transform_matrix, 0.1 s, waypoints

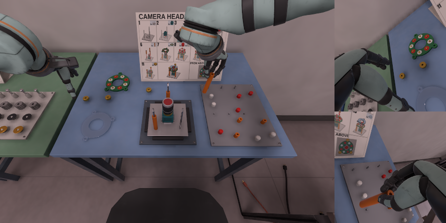R 504 -146 196, 1 0 -100, 51 -86 1, 6, tips 14 28 104, 20 44 104, 5 50 106. L 447 286 206, 0 0 -100, -94 -34 0, 81, tips 13 10 103, 18 -89 104, 3 -90 105. Base. Head 0 48. Camera 132 1 508, 57 0 -82, 0 -100 0
right matrix: 0.863 0.506 0.013 0.504 0.506 -0.863 0.000 -0.146 0.011 0.007 -1.000 0.196; gripper: 0.006; thumb: 0.014 0.028 0.104; index: 0.020 0.044 0.104; middle: 0.005 0.050 0.106
left matrix: 0.344 -0.939 -0.002 0.447 -0.939 -0.344 -0.002 0.286 0.002 0.003 -1.000 0.206; gripper: 0.081; thumb: 0.013 0.010 0.103; index: 0.018 -0.089 0.104; middle: 0.003 -0.090 0.105
base: 0.000 0.000 0.000
head: -0.001 0.839

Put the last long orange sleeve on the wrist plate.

right matrix: 0.867 0.498 -0.001 0.412 0.498 -0.867 0.003 -0.058 0.000 -0.003 -1.000 0.242; gripper: 0.000; thumb: 0.013 0.037 0.102; index: 0.020 0.043 0.104; middle: 0.005 0.040 0.101
left matrix: 0.340 -0.940 -0.001 0.447 -0.940 -0.340 -0.002 0.285 0.001 0.001 -1.000 0.206
head: -0.009 0.822
